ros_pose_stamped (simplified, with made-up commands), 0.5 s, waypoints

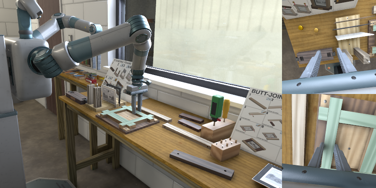R 546 -307 37, 0 -1 -100, -100 1 0, 32. L 517 100 248, 0 0 -100, -2 -100 0, 51. Base. Camera -312 -1273 529, 65 71 -28, 74 -67 4
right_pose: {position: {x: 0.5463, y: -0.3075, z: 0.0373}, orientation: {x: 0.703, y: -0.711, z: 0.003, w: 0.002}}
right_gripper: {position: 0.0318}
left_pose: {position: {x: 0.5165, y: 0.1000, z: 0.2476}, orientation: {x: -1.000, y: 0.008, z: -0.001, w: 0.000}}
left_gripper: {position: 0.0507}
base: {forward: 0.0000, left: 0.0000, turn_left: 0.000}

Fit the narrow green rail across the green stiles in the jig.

right_pose: {position: {x: 0.5468, y: -0.3084, z: 0.0359}, orientation: {x: 0.703, y: -0.711, z: -0.002, w: 0.005}}
right_gripper: {position: 0.0508}
left_pose: {position: {x: 0.5191, y: 0.0989, z: 0.2473}, orientation: {x: -1.000, y: 0.008, z: 0.000, w: 0.001}}
base: {forward: 0.0001, left: 0.0003, turn_left: 0.001}
